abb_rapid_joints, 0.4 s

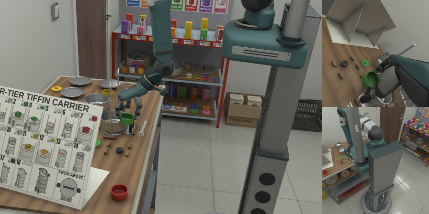R joints -25 68 121 -52 -2, 464 199 1008, 11 3 -99, 89 44 11, 31, tips 15 15 124, 15 76 126, 6 45 63. Torso joints 980. Base. Camera 98 1281 1620, 19 -87 -45, -97 -24 6
MoveAbsJ [-24.5,67.6,120.6,-51.7,-1.8], vmax, fine, tool0;
g_MoveTo 30.7;
Set_thumb [15.3,14.7,124.2];
Set_index [15.4,76.0,125.6];
Set_middle [6.4,44.9,63.0];
Set_torso [980.3];
Set_base [0.0,0.0,0.0];

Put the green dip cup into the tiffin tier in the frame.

MoveAbsJ [-18.1,67.8,115.2,-44.2,-1.8], vmax, fine, tool0;
g_MoveTo 15.3;
Set_thumb [16.1,22.6,123.5];
Set_index [16.1,67.2,124.5];
Set_middle [6.4,45.0,63.0];
